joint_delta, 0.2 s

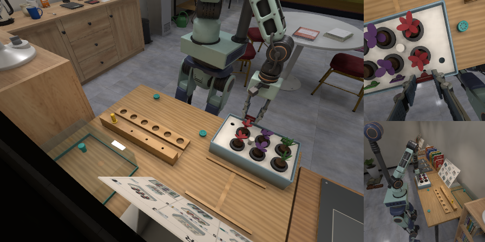R joints -32 42 39 116 -43 38 91, 223 391 129, 0 0 -100, 15 -99 0, 39. Torso joints 444. Camera 812 505 644, -53 -43 -73, -65 76 3

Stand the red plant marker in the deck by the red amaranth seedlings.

R498502497500498498501494
